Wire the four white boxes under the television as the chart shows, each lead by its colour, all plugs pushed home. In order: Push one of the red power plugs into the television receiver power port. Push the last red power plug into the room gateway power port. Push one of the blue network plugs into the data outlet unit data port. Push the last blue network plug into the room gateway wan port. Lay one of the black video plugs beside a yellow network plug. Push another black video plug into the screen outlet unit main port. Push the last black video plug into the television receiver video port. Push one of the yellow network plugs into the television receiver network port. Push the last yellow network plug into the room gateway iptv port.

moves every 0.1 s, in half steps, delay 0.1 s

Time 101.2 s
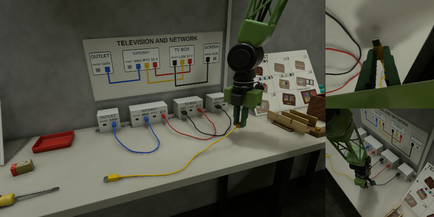C521 R563578398501600499569499428014e599409365

R429498591501424502500
R428500592501424502500
R429500591501424502500
R429502591501426502500
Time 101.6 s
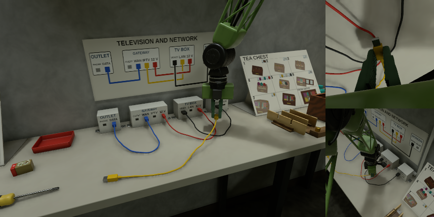C521 R548577417500600499597500476014e595416373

R431510595503430501500
R437518594503440501500
R456526577500462500500
R477530552500484500500
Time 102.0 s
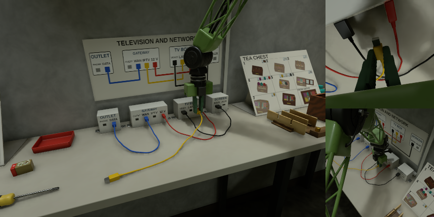C521 R534580437500600499597500523014e588427383

R492520526
hold
hold
R500500500
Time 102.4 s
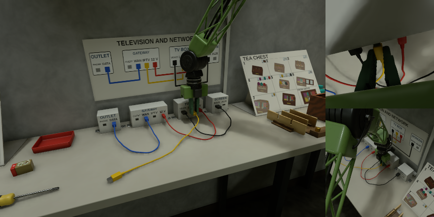C521 R532583442500600500596500526014e586433388

hold
R500500504
R498498510
R497500512
R498500510
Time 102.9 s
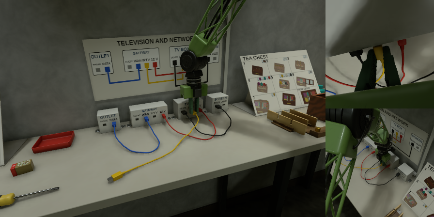C521 R532583443500600499596500526014e586434389

R498500510
R496500511
R497500512
R497502512
